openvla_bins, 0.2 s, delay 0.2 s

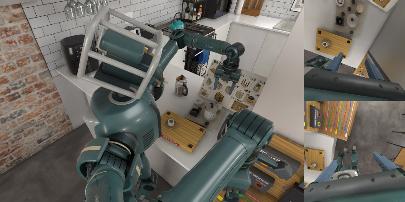R 178 210 464, 1 76 65, -22 63 -74, 110. L 359 -57 920, 0 76 64, 86 33 -40, 66. Base. Camera 899, 0 -76 -65

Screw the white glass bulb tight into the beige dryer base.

128 128 128 128 128 128 255 140 135 165 127 84 88 154 128 128 128
